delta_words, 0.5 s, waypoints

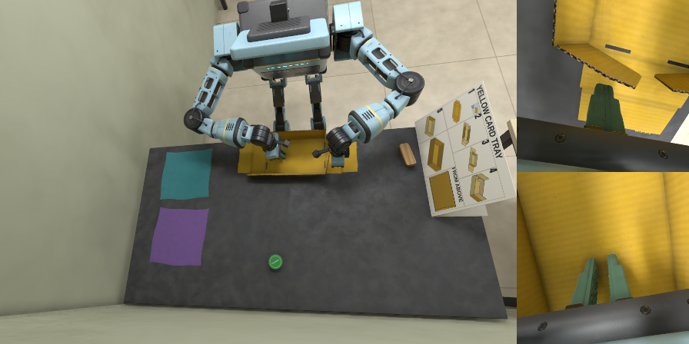R -145 1218 556, 32 95 -2, -5 -1 -100, 14. L 85 1182 485, 0 100 0, 6 0 100, 0. Base. Camera 2036, -20 91 36, 98 21 0

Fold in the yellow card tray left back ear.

R down 12 away 1 tipaway 0 open 1 L left 10 up 50 near 10 open 27 B500500500
